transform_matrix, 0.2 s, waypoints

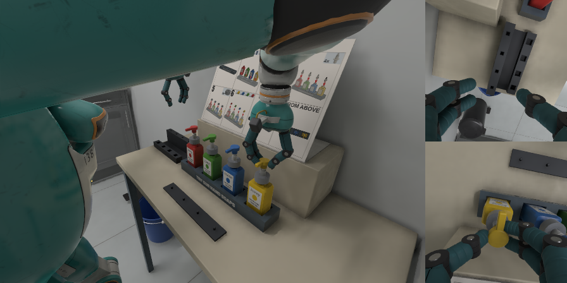R 509 -202 179, 2 2 -100, -43 90 1, 15, tips 0 -16 145, 12 15 145, -12 16 146. L 463 289 219, 0 -1 -100, -91 -42 0, 50, tips 0 34 145, 12 -33 146, -12 -33 147. Base. Camera 205 -490 427, 43 78 -44, 87 -48 0
right matrix: -0.903 -0.429 0.021 0.509 -0.428 0.903 0.018 -0.202 -0.027 0.007 -1.000 0.179; gripper: 0.015; thumb: 0.000 -0.016 0.145; index: 0.012 0.015 0.145; middle: -0.012 0.016 0.146
left matrix: 0.417 -0.909 0.003 0.463 -0.909 -0.417 -0.005 0.289 0.006 -0.001 -1.000 0.219; gripper: 0.050; thumb: 0.000 0.034 0.145; index: 0.012 -0.033 0.146; middle: -0.012 -0.033 0.147
base: 0.000 0.000 0.000

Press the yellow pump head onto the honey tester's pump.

right matrix: -0.904 -0.428 0.015 0.509 -0.428 0.904 0.015 -0.202 -0.020 0.007 -1.000 0.170; gripper: 0.000; thumb: 0.000 0.008 0.133; index: 0.012 -0.006 0.135; middle: -0.012 -0.002 0.139
left matrix: 0.418 -0.909 0.003 0.464 -0.909 -0.418 -0.005 0.289 0.006 0.000 -1.000 0.219; gripper: 0.051; thumb: 0.000 0.035 0.145; middle: -0.012 -0.034 0.147
